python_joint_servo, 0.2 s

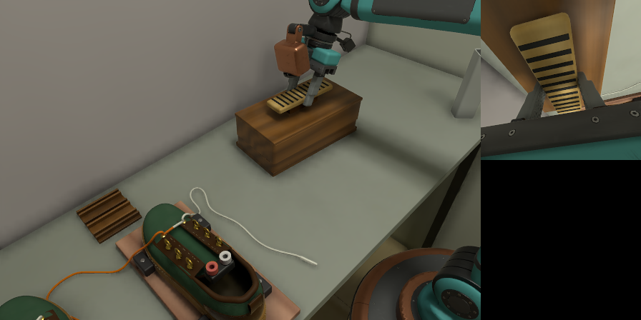R joints 5 -11 110 21 79 -86, 552 34 131, 8 35 -93, -98 22 0, 49. Camera 129 693 629, 51 -54 -67, -75 -66 -4
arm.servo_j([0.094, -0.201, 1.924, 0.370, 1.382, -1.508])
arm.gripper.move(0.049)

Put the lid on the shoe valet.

arm.servo_j([0.093, -0.201, 1.926, 0.369, 1.381, -1.507])
arm.gripper.move(0.067)
